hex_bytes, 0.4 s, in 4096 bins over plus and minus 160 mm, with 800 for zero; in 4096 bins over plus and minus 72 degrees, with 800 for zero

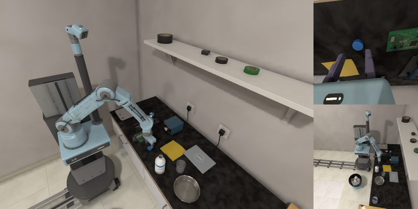R -50 856 714, -1 100 0, -67 -1 74, 51. Camera 919, 1 59 81, 100 -2 0

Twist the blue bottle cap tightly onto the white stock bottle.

7D67B59C98008008004EA
